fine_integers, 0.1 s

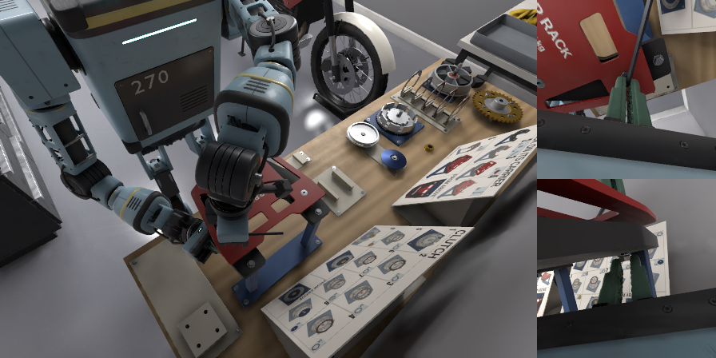R 515 -106 165, 85 31 43, 34 -94 0, 12. L 520 -105 254, 1 -1 -100, 81 -58 1, 4. Base. Camera 717 -216 771, -42 39 -82, 63 77 5
51487,-10622,16549,-15059,-2655,-23991,1150,51987,-10470,25436,27872,14305,32,446,0,0,0

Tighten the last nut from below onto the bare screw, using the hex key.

51478,-10623,16461,-15064,-2655,-23978,20,51971,-10492,25369,30561,6941,64,0,1,-11,-1
